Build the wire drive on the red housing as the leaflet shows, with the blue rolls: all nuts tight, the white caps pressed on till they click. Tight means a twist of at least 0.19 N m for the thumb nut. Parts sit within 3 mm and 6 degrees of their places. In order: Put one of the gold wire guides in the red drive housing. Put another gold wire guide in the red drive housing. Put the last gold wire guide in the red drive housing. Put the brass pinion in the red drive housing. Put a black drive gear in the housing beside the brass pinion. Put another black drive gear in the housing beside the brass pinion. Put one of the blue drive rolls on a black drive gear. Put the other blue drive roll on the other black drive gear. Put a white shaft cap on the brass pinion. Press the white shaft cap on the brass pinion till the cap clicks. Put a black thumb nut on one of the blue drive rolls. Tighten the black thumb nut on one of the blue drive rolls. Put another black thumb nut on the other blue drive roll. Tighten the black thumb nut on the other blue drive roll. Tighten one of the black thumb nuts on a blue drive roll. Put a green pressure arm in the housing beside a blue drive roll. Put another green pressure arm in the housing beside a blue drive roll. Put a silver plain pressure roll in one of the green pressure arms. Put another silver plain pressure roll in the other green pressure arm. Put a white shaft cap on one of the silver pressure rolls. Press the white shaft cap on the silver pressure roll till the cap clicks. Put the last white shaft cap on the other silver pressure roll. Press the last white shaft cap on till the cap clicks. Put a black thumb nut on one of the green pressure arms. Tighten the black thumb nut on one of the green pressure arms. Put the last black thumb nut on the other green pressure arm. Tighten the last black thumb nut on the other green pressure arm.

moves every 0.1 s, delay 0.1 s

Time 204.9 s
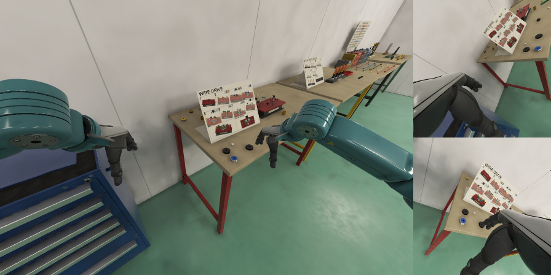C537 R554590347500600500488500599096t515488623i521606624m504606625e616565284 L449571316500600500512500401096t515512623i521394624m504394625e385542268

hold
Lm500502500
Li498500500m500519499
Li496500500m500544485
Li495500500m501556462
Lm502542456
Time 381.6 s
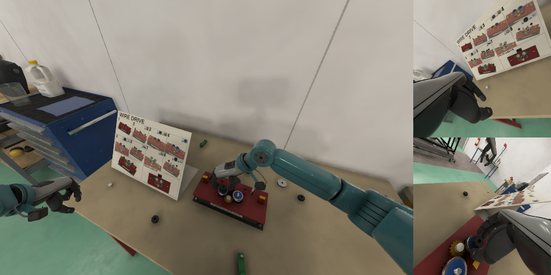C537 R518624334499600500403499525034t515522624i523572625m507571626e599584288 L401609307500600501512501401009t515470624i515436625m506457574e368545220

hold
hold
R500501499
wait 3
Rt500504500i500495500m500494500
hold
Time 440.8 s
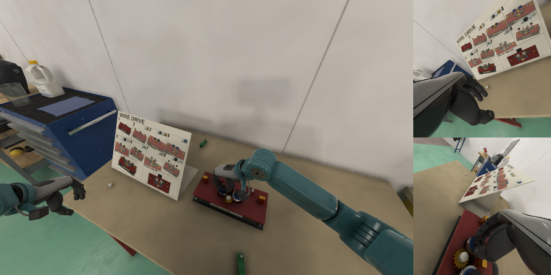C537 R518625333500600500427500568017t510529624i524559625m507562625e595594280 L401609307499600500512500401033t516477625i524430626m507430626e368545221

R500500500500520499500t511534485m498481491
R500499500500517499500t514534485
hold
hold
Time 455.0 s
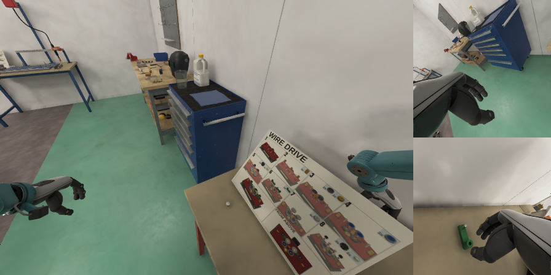C537 R647633317500600500585500447028t515525624i524568625m506568625e626535277 L401609307499600500512500401033t516477625i524430626m507430626e368545221

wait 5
R501500499
hold
hold
hold
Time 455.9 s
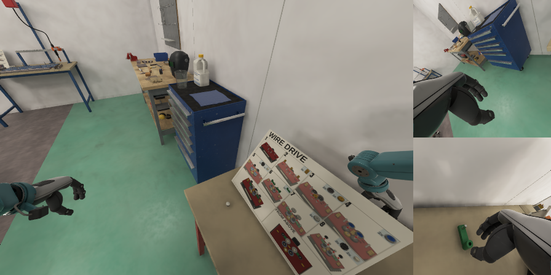C537 R648633316499600500585500447028t515525624i524568625m506568625e626535277 L401608307499600500512500401033t516477625i524430626m507430626e368545221

hold
R501500499
R501500498
R501500497 B501500501
R502500496 B502501502
R503500496 B503501502
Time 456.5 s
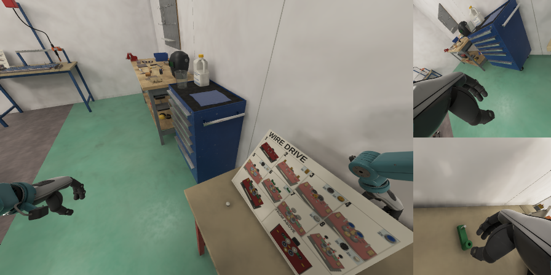C537 R648633316499600500585501447028t515525624i524568625m506568625e627535276 L401608307499600500512500401033t516477625i524430626m507430626e368545221

R503500495500501499500 B503501502
R503500494 B503501503
R504500493500501500500 B503501503
R504500493 B504501503
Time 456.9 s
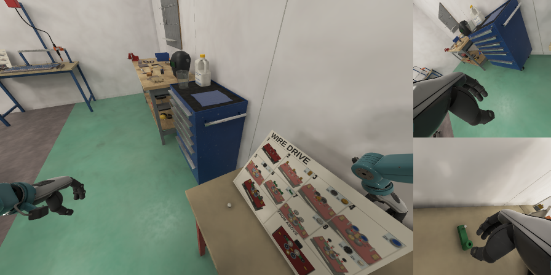C537 R649633314500600500585500447028t515525624i524568625m506568625e628535274 L401608307499600500512500401033t516477625i524430626m507430626e368545221

R504500492 B504501503
R504500492500501500500 B504501504
R505500491 B504502504
R505500491 B505502504
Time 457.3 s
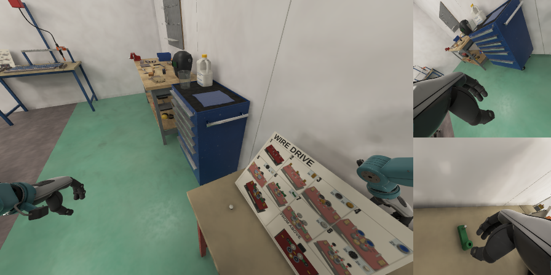C537 R651633311500600500584500446028t515525624i524568625m506568625e630535271 L401609307500600500512500401033t516477625i524430626m507430626e368545221

R504499491500501500500 B505502504
R505500491 B505501504
R506500490 B505501504
R505500490500501500500 B505502504
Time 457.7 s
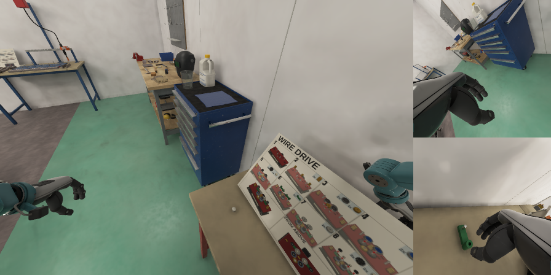C537 R653632307500600500583500445028t515525624i524568625m506568625e632536266 L401609307500600500512500401033t516477625i524430626m507430626e368545221

R504500490 B505502505
R504500491 B505502505
R505501490499501500500 B505501504
R505501490 B505501504
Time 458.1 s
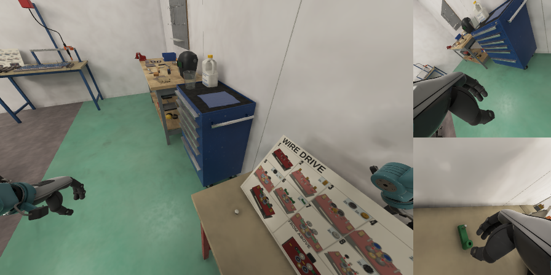C537 R655632303500600500583500444028t515525624i524568625m506568625e634538261 L401609307500600500512500401033t516477625i524430626m507430626e368545221

R505500492500501500500 B504501504
R504500492 B504502503
R504499492 B504502503
R503500492500501500500 B504501503
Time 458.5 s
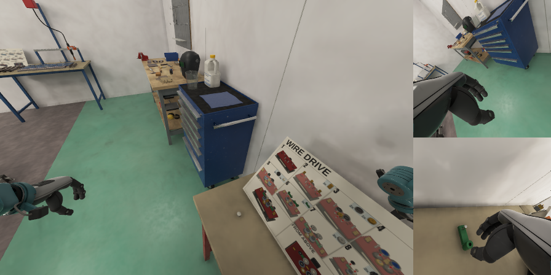C537 R657633299500600500582500443028t515525624i524568625m506568625e636542255 L401608307500600500512500401033t516477625i524430626m507430626e368545221

R502501494 B503501503
R503501494 B503501503
R502500494 B503501502
R502500495500501499500 B502500502
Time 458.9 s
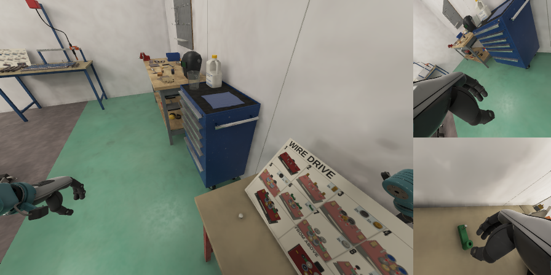C537 R658633297499600500582500442028t515525624i524568625m506568625e637552246 L401608307499600500512500401033t516477625i524430626m507430626e368545221

R502500497 B501500501
R502500498 B501500501
R501500498
hold
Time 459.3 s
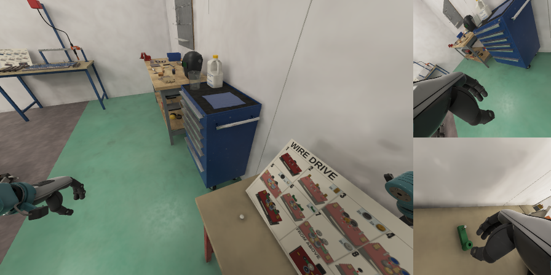C537 R659633295500600500581500442028t515525624i524568625m506568625e637554244 L401608307499600500512500401033t516477625i524430626m507430626e368545221

hold
hold
R500506501e500498505
R501512501500501500500e499500508
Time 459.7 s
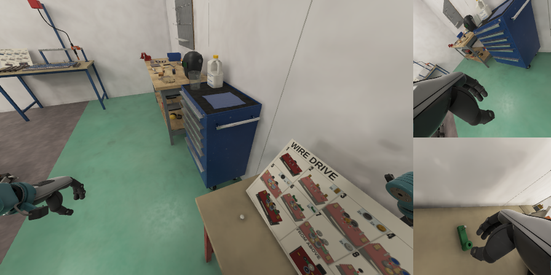C537 R659633295500600500581500442028t515525624i524568625m506568625e637555244 L401608307499600500512500401033t516477625i524430626m507430626e368545221

R502517501500502500500e498507506
R501519501e496518502
R500519500e496519499
R500514500
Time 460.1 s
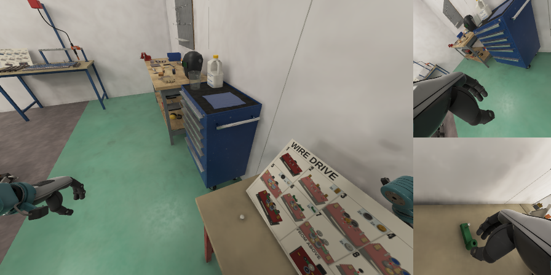C537 R660639295500600500580500440028t515525624i524568625m506568625e636558246 L401608307499600500512500401033t516477625i524430626m507430626e368545221

R500508500
hold
hold
hold
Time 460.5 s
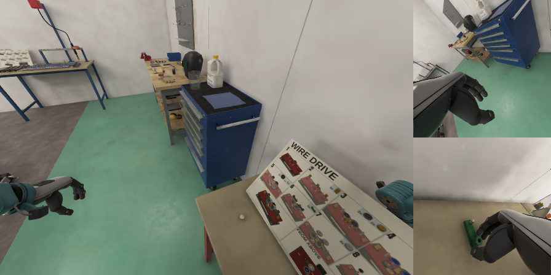C537 R659643295500600500580500440028t515525624i524568625m506568625e635562246 L401608307499600500512500401033t516477625i524430626m507430626e368545221

hold
hold
R500500501
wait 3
Rt500505500i500496500m500495500
Rt500510500i500490500
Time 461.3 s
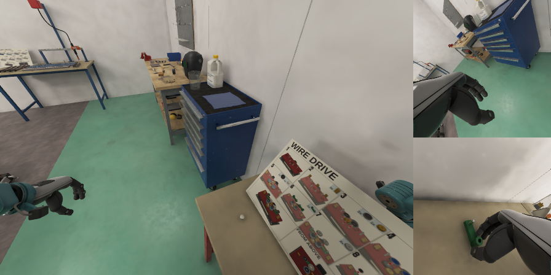C537 R659643295500600500580500440027t515525624i524568625m506568625e635562246 L401608307499600500512500401033t516477625i524430626m507430626e368545221

Rt500504500m500495500
Rt500504500i500496500m500495500
Rt500499500i500501500m500495500
Rt501505499i500498499m500499499
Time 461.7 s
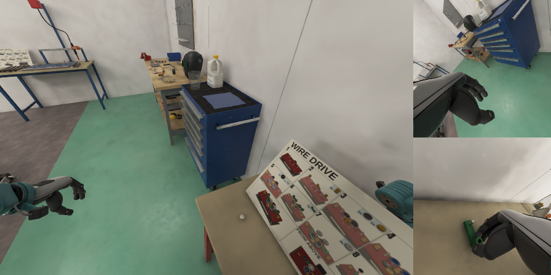C537 R659643295500600500580500440015t515531625i524560625m506562626e635562246 L401608307499600500512500401033t516477625i524430626m507430626e368545221

Rt501512496i499494498m500497497
hold
R500495500t501513496i499493498m500495498
R500486500500499500500t501514496i498492498m500493498
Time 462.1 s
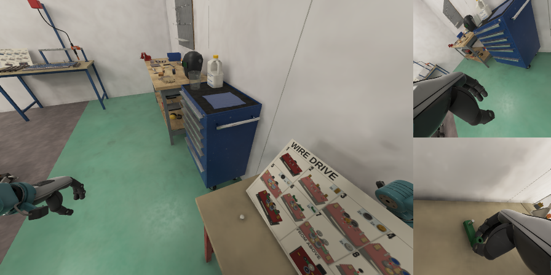C537 R659643295500600500580500440012t515534624i524560625m506562624e635562246 L401608307499600500512500401033t516477625i524430626m507430626e368545221

R500479500500497500500t502515495i498491497e506473500
R499477501500494500500t502515495m499492497e504481495
R499478502500492500500i498491497e502496487
R501477502500492500500e500507481
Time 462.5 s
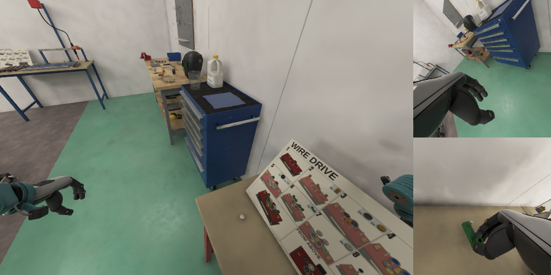C537 R659635296500600500584500445011t515534624i524559625m506561625e637555245 L401609307500600500512500401033t516477625i524430626m507430626e368545221

R503473503500490500500e500509481
R504466508500487500500t503517494i498490496m500492496
R505469508500488500500t503518493i498489496m500491496
R504476509500492500500t503520493i498488496
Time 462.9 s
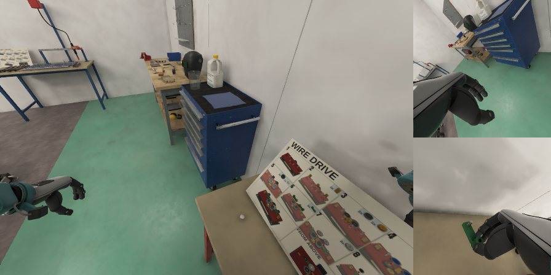C537 R660622298500600500591500459010t515534624i523559625m506561624e637557237 L401608307499600500512500401033t516477625i524430626m507430626e368545221

R503487507t503522491i498487495m500490496
hold
Rt503521492i498488495
Rt504520493
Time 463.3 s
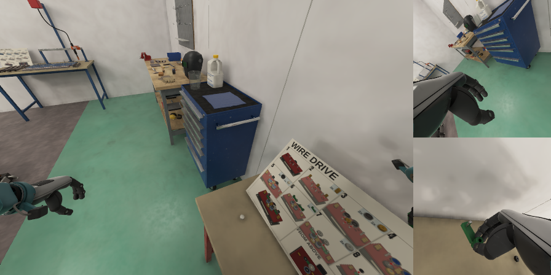C537 R661617300500600500593500463010t514535623i524559625m506561625e637557237 L401608307499600500512500401033t516477625i524430626m507430626e368545221

Rt504519493i498489496m499491496
R500500500500499500500t504518493i498490496 B499500499
Rt503517494m500492497 B494498495
B485495488
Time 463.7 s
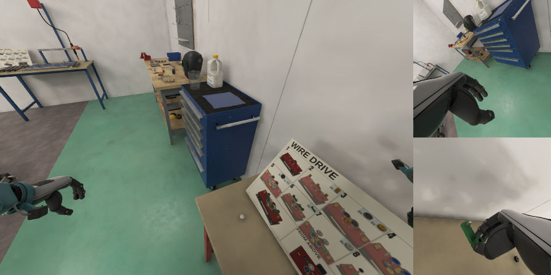C538 R661617300500600500593500464009t514535623i525559625m506560624e637557237 L401608307500600500512500401033t516477625i524430626m507430626e368545220

B474492480
B465490473
Rt504516495 B457488467
B450486461
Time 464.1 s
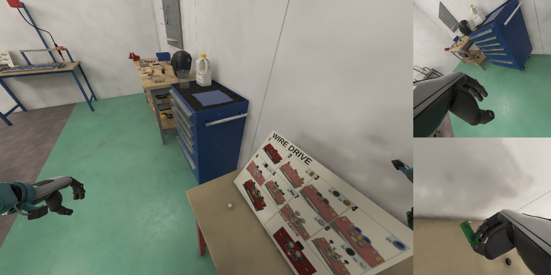C537 R661617300500600500593500464010t514535624i525559625m507561625e636557240 L401608307500600500512500401033t516477625i524430626m507430626e367545221

B444484456
B440483453
Rt503516495i497491497m499494498 B437483451
Rt503515495 B435483449
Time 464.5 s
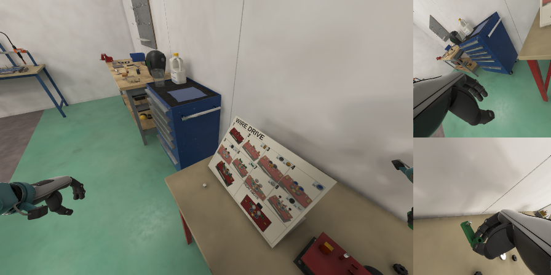C537 R661617300500600500593500464010t515534624i525558625m507560625e635557242 L400608307499600500512500401033t516477625i524430626m507430626e366545221

B435483449
Rt503514495m500494497 B437483451
B440484453
B445485456
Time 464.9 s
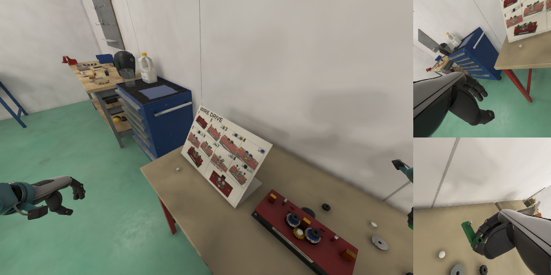C537 R661617300500600500593500464010t515535624i524559625m506560625e635557242 L400608307499600500512500401033t516477625i524430626m507430626e366545222

B451487461
B458488467
Rt503515495i498489496 B466490474
B475493480
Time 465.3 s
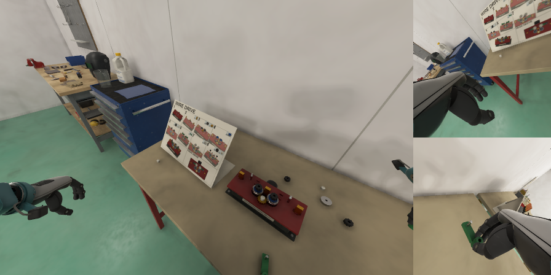C537 R661617300500600500593500464010t515535624i524559625m506560625e636557240 L401608307499600500512500401033t516477625i524430626m507430626e367545222

B485495487
B494498495
hold
hold
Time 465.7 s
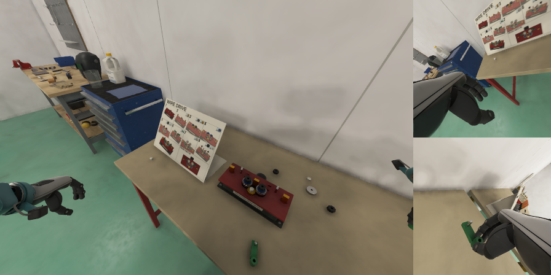C537 R661617300500600500593500464010t515535624i524559625m506560625e637557237 L401608307499600500512500401033t516477625i524430626m507430626e368545221

hold
hold
hold
hold
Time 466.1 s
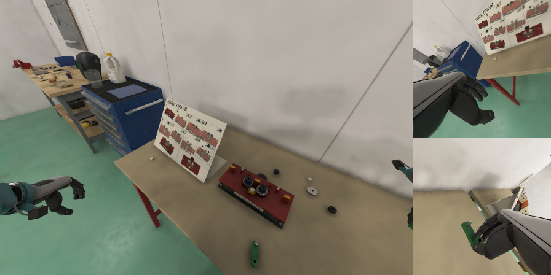C537 R661617300500600500593500464010t515535624i524559625m506560625e637557237 L401608307499600500512500401033t516477625i524430626m507430626e368545221

hold
R499503509500497500500
R497506520500494500500
R494508532500489500500
R490509540500485500500
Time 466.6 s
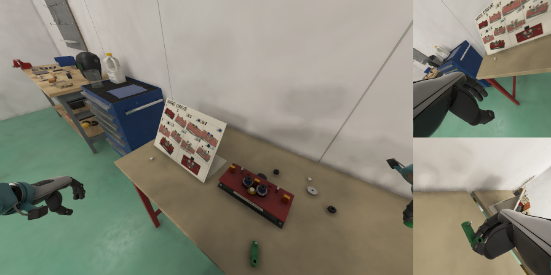C537 R661619304500600500595500468010t515535624i524559625m506560625e637554240 L401608307499600500512500401033t516477625i524430626m507430626e368545221

R485507541500483500500
R482504539501482500500
R478501534501481500500
R475499529500480500500e495489518
